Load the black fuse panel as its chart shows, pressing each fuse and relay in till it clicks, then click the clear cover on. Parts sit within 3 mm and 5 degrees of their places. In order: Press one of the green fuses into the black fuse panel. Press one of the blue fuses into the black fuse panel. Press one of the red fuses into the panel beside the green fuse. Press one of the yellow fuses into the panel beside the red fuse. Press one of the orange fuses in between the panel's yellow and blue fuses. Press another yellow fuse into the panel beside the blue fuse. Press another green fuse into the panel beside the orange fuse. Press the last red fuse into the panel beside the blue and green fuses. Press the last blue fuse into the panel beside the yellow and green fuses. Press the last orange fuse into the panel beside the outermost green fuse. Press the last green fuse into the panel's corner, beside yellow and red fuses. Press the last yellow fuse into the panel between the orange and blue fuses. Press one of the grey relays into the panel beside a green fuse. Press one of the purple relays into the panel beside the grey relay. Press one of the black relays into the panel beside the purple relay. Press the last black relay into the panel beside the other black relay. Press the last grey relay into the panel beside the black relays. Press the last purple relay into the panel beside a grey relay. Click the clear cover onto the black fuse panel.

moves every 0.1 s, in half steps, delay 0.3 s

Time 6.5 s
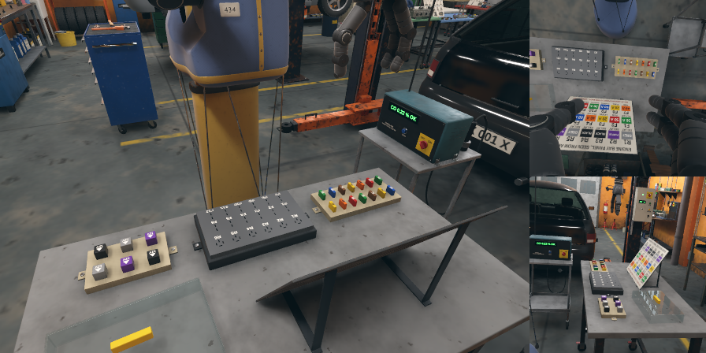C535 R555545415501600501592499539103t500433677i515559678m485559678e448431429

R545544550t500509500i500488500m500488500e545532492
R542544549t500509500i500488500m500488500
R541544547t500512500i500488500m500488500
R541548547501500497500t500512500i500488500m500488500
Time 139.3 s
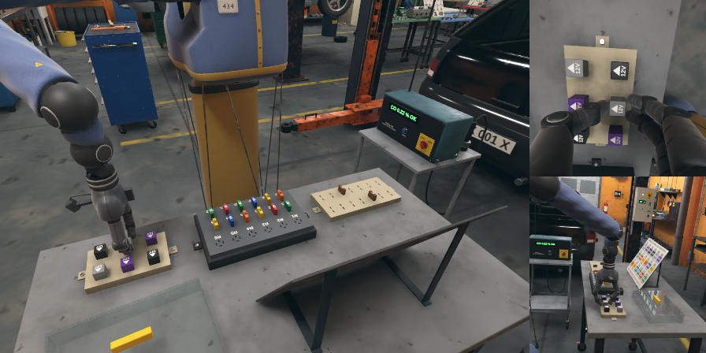C535 R412646385500600500463500593025t500475676i515524678m485523678e329510433

Rt500521492i500485494m500484494
Rt500529487i500478491m500478491
Rt500527487
R502488504t500527487i500478491m500477491
R502478504
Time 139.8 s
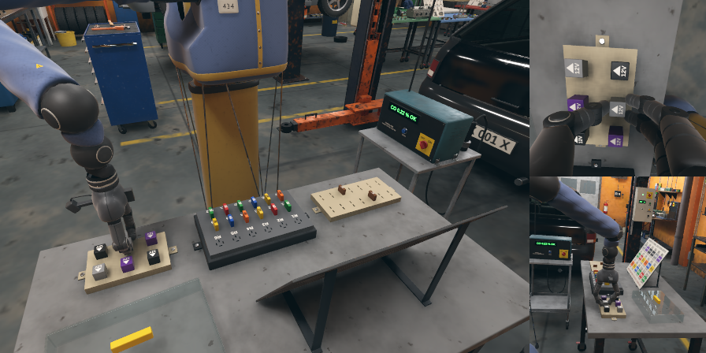C535 R412647385500600500463500593020t500478676i515521678m485520678e329511433

R501458502
R505440502
R529428506
R556426512
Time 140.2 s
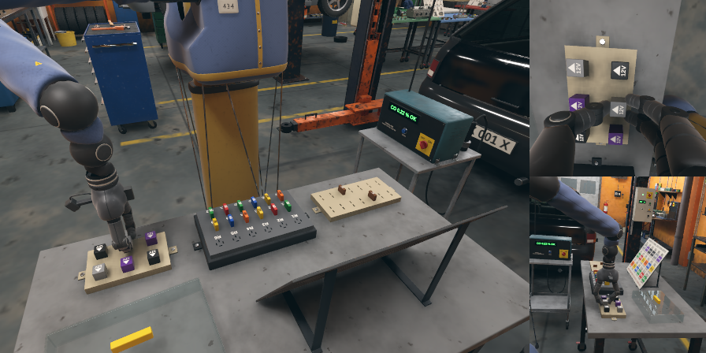C535 R412645385500600500463500593019t500479675i515521677m485520678e328510433

R584446514e548478460
R599472518503498501500e570482446
R606490519e581490441
R606496519e580496445
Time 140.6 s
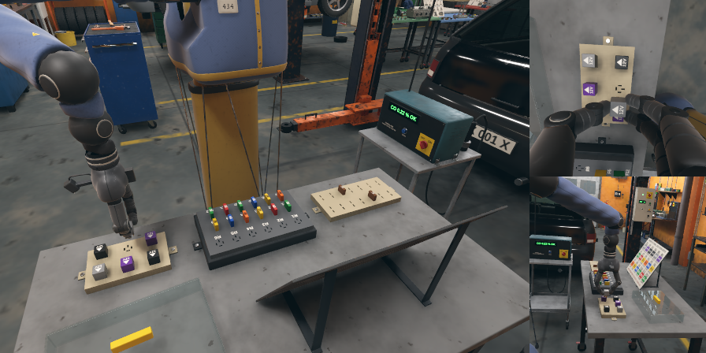C535 R418631386501600499463501593019t500479675i515521677m485520678e329506433

R607496521e579496448
R604496520
R606494519500500500500
R604500520
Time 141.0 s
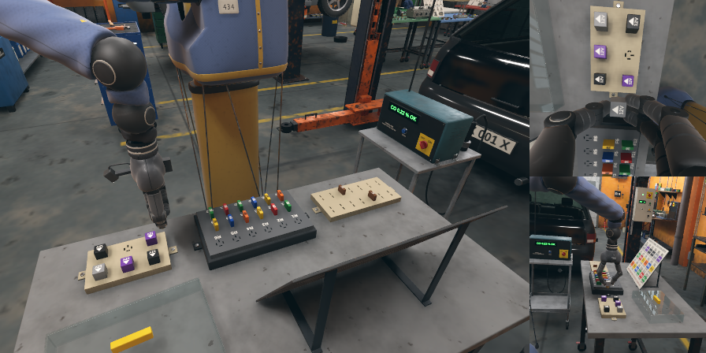C535 R439628389500600500463500593019t500479675i515521677m485520678e345503421

R606498519502500499500e592504460
R606496519e593500464
R606494519e589504468
R607496521e592506471
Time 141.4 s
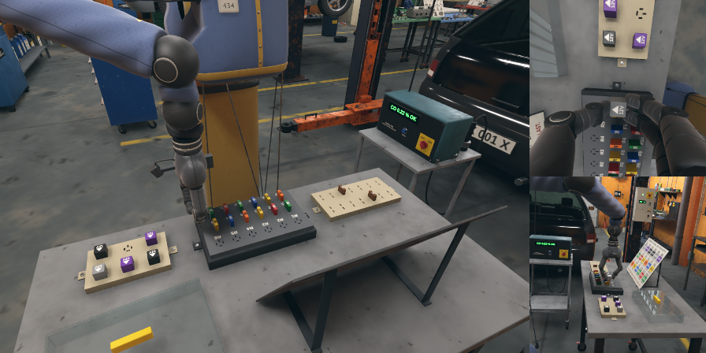C535 R461628393499600501463499593019t500479675i515521677m485520678e364503411

R604498520e594508474
R606496519e596506478
R606498519502500499500
R606498519
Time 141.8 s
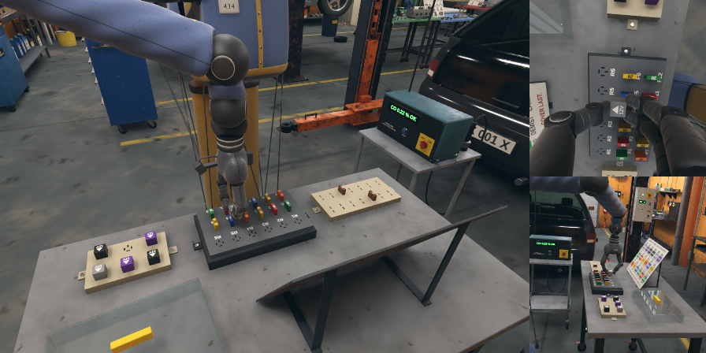C535 R484628397499600501463498593019t500479675i515521677m485520678e385503404

R599498518e597504490
R592500517e597476495
R573506515e583478499
R552514513
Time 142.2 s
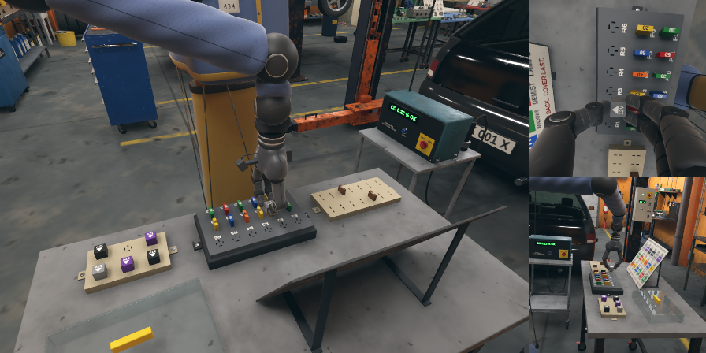C535 R506628401499600502463497593019t500479675i515521677m485520678e407504400

R528522507
R508522503
R499516503
R499508503
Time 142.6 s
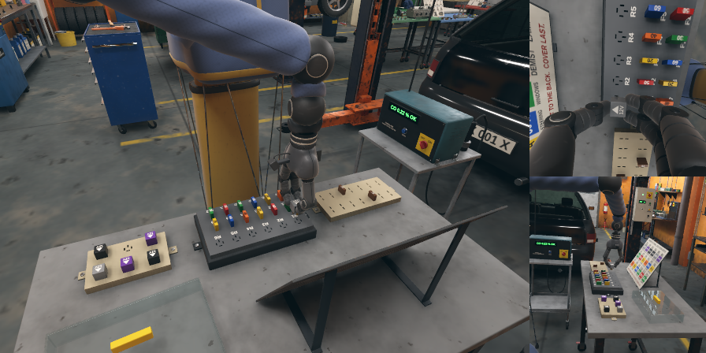C535 R522630404499600502463497593019t500479675i515521677m485520678e424501399

hold
hold
R503498503
hold
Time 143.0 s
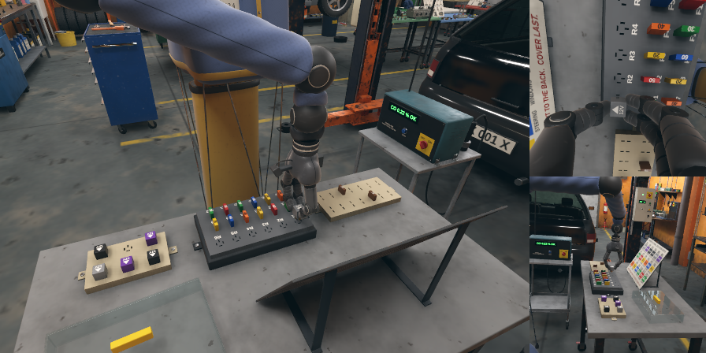C535 R523634404499600502463498593019t500479675i515521677m485520678e426504399

hold
R499496503
hold
hold
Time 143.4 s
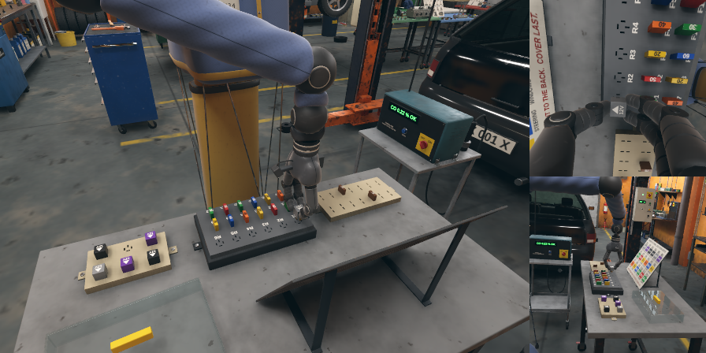C535 R523635404499600502463498593019t500479675i515521677m485520678e426504399

hold
R502504504
R502510504499500503500
R499510503
R501508502
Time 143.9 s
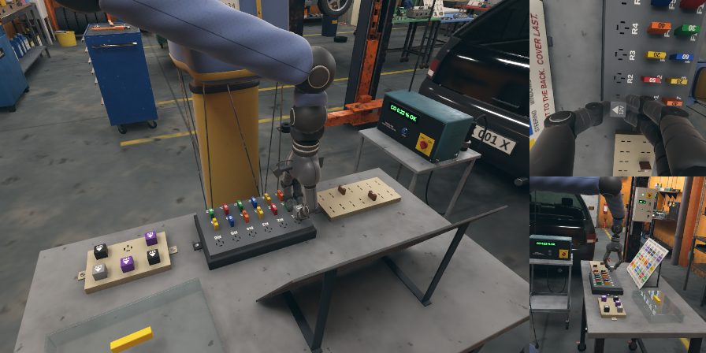C535 R523634404499600502463498593019t500479675i515521677m485520678e426504399

R501508502
R500510504
R499506503
hold
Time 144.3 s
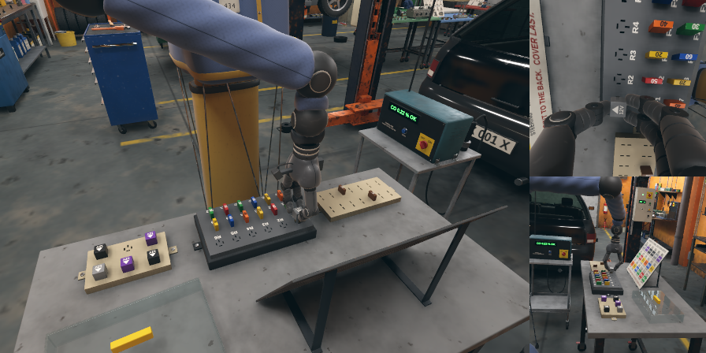C535 R523637404498600502463498593019t500479675i515521677m485520678e427506399

hold
R501508502
R501514502
R499520503
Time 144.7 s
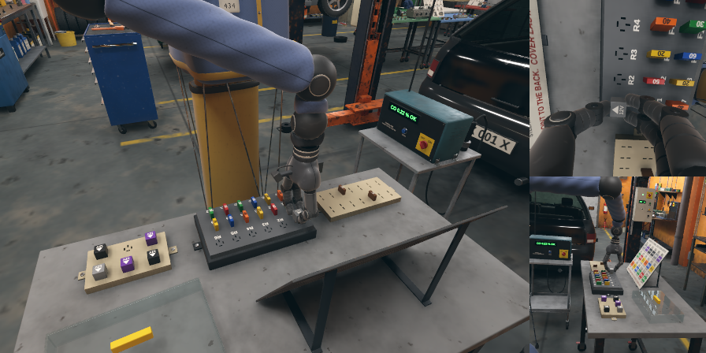C535 R523638404498600502463498593019t500479675i515521677m485520678e427507399

R499522503
R499520503
hold
hold
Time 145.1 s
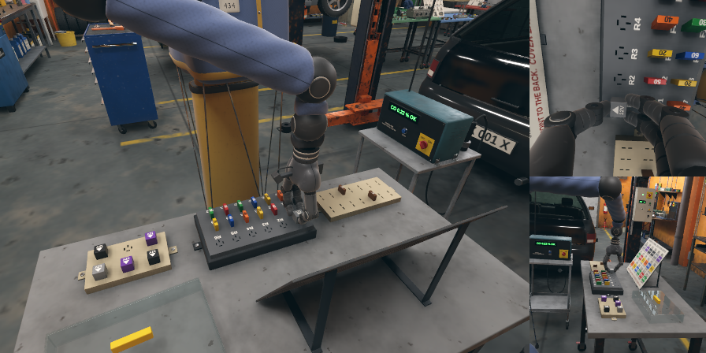C535 R523639404498600502463498593019t500479675i515521677m485521677e427508399

R500506504t500514495i500488496m500488496
R500500504t500499500i500499500m500499500
R499498503t500499500i500501500m500501500
Rt500498500i500503500m500502500
R502496504500500500500t500497500i500503500m500503500
R502490504t500498500
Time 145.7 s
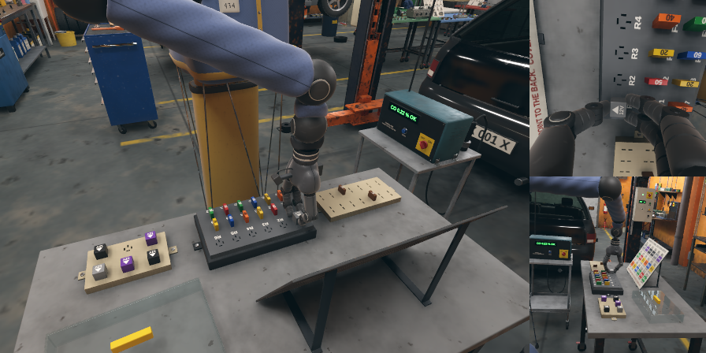C535 R523640404498600502463498593021t500478675i515521678m485521678e427508399

R502480504
R497470503t500501500i500499500e494482501
R485460500t500500501i500499500e483474501
R468456497t500499501i500500501e461472501
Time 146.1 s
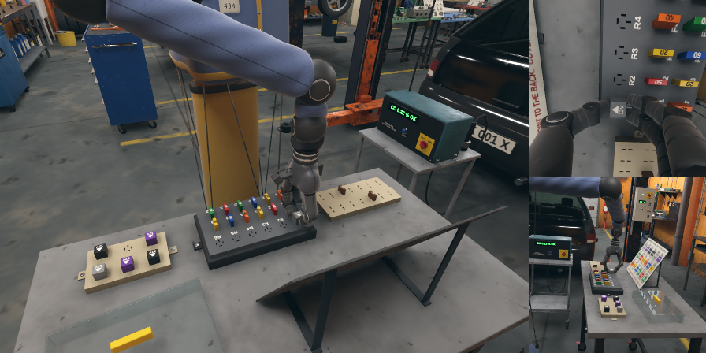C535 R523640404498600502463497593027t500475675i515525678m485524678e427508399

R438464494i500501500e435478502
R410482491500500500500e414488504
R398494490t500499500e402496508
R396496491e399498511
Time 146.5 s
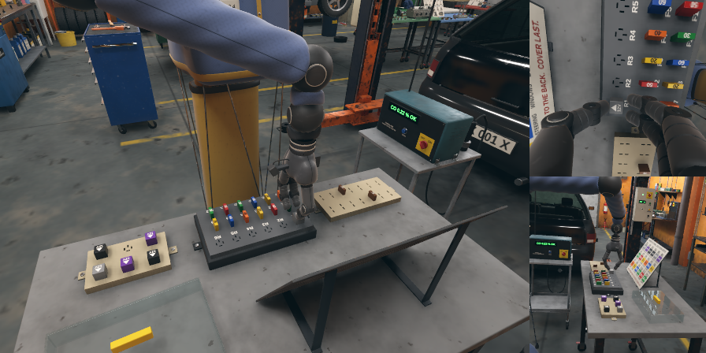C535 R520633403499600502463498593028t500475676i515524678m485525678e423502399

R398496490500500500500e399496516
R396498491
R396498491
R398496490498500501500
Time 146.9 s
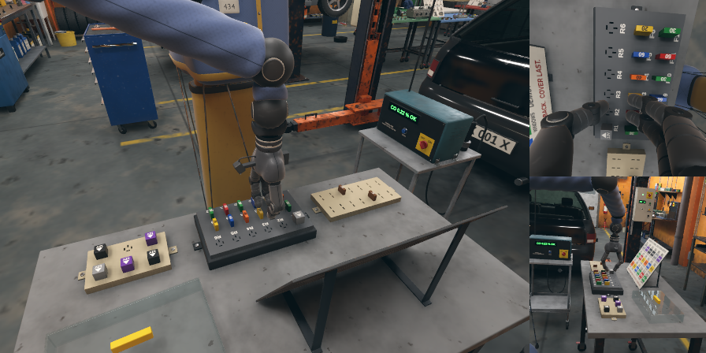C535 R499630401499600502463498593029t500474676i515525678m485525678e402500401

R397498488e406500530
R398498490e408498534
R398498490e403500538
R396498491e407502543
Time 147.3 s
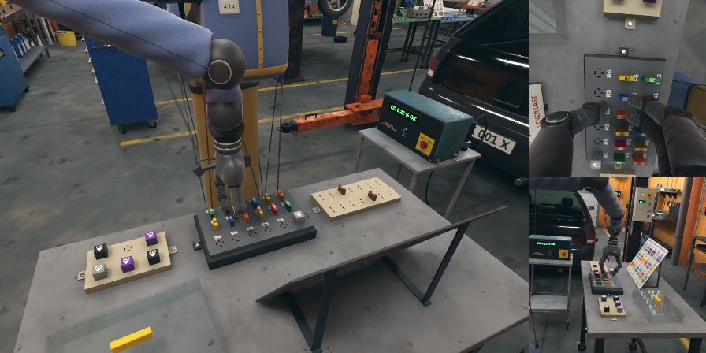C535 R477630398500600501463499593029t500473676i515525678m485525678e380500405

R397496488498500501500
R398498490
R405498491
R413504492e426508545
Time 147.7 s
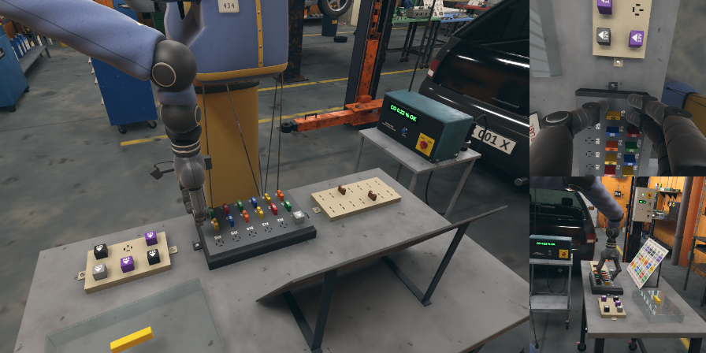C535 R455631395500600501463499593029t500473676i515525678m485525678e360499413

R430514492e450512534
R449520495e464512523
R469524499e482516513
R488518499e493506503
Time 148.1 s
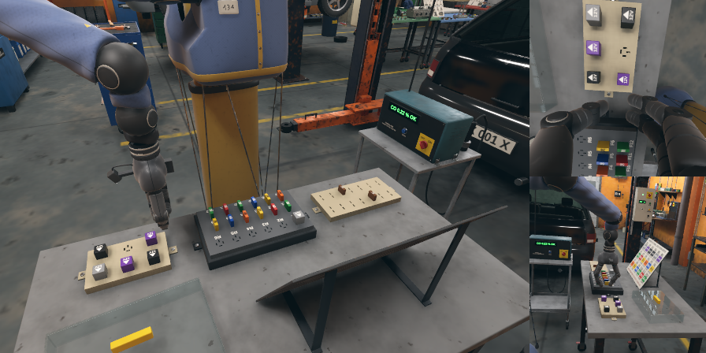C535 R434631392500600500462500593029t500473676i515525678m485525678e341501424

R497518503498500501500
R501504502
hold
R502498504
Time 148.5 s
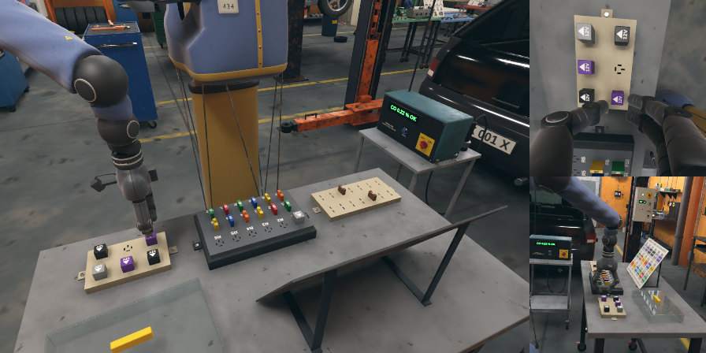C535 R426637391500600501462499593029t500473676i515525678m485525678e337503427

hold
hold
hold
hold
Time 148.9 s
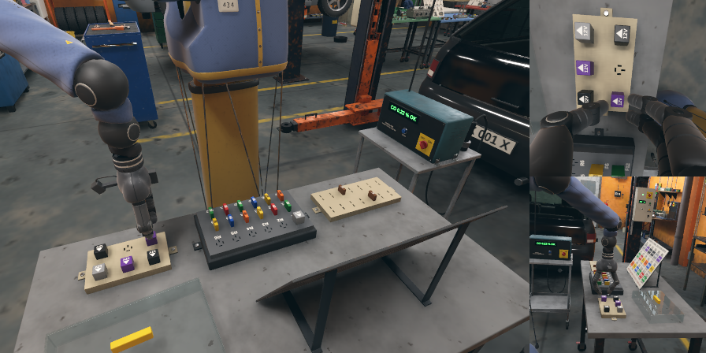C535 R426638391500600500463500593029t500473676i515525678m485525678e337503427

R501506502
R501518502
R501528502
R501530502e502526499
R501524502e495532503
R501516502t500503500i500497500m500496500e496528502
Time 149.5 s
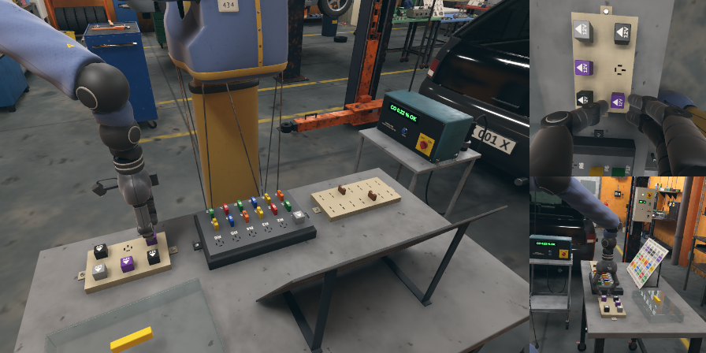C535 R426640391500600500462500593029t500473676i515525678m485525678e338504426

R501508502t500504500i500496500e496516502
R502508504t500504500i500496500m500496500e498512501
Rt500499500i500496500m500495500
Rt500505499i500497499m500497499
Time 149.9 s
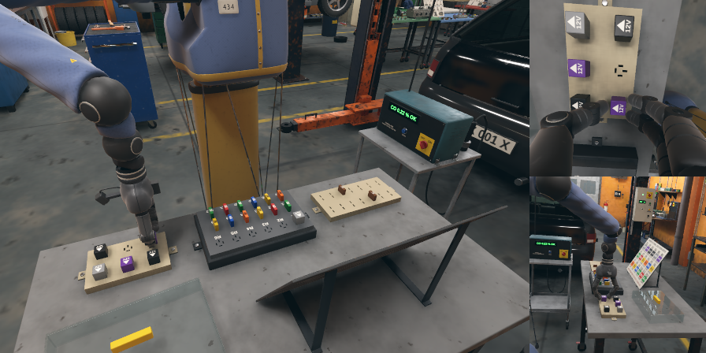C535 R426645390500600500462500593028t500474676i515525678m485524678e338509426

Rt500516494i500489496m500489496
Rt500526488i500481492m500481492
R502496504t500528487i500479492m500479491
R502488504i500478491m500478491
